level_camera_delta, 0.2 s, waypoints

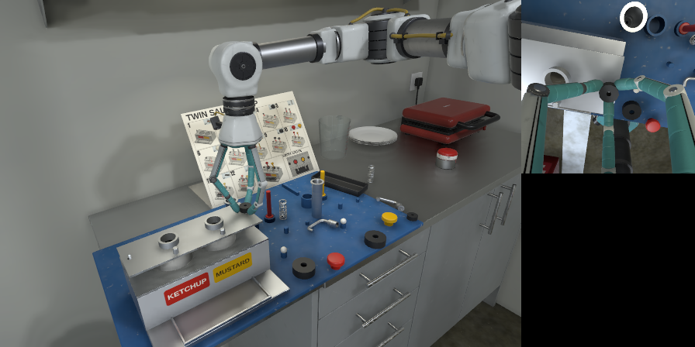R -56 373 615, -3 100 -5, 97 4 22, 19, tips 0 -14 198, 14 8 199, -15 10 199. Base. Camera 525, -2 43 90, 100 6 0

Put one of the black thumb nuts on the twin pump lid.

R501502502500566500485t499516495i476490490m525486489 B500500500
